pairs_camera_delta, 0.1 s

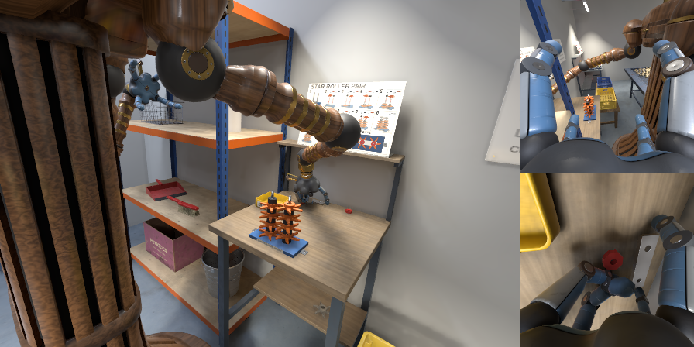R 246 170 1238, 12 88 46, 98 -17 8, 67, tips 0 21 150, 107 0 179, 0 107 179, 28 0 107. L -405 -345 941, 73 17 -66, -50 -52 -69, 195, tips 0 110 179, 110 0 179, 0 -110 179, -110 0 179. Base. Camera 495, 4 -96 -28

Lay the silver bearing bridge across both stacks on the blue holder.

R: position x=+1 y=+0 z=+0 grip=-16 thumb thumb_x=+0 thumb_y=+5 thumb_z=-7 index index_x=-1 index_y=+0 index_z=-1 middle middle_x=+0 middle_y=-3 middle_z=+0 ring ring_x=-1 ring_y=+0 ring_z=+6 | L: position x=+0 y=+0 z=+0 | base forward=+0 left=+0 turn_left=+0.0
